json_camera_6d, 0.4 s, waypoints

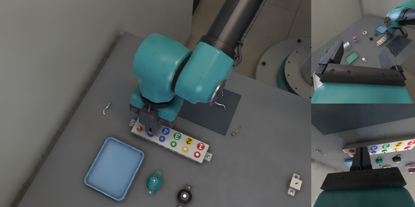R -4 47 659, -8 62 78, 90 38 -21, 4. L 335 -43 392, -83 55 8, -32 -60 73, 94. Camera 656, -6 -39 -92
{"right": {"position": [-0.004, 0.047, 0.659], "rotation": [0.428, -0.689, 0.585, 0.901, 0.380, -0.211], "gripper": 0.004}, "left": {"position": [0.335, -0.043, 0.392], "rotation": [-0.455, -0.581, -0.676, -0.324, -0.599, 0.733], "gripper": 0.094}}

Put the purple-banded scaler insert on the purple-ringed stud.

{"right": {"position": [-0.003, 0.047, 0.664], "rotation": [0.432, -0.729, 0.531, 0.901, 0.377, -0.215], "gripper": 0.000}, "left": {"position": [0.335, -0.043, 0.392], "rotation": [-0.454, -0.581, -0.676, -0.324, -0.599, 0.733], "gripper": 0.094}}
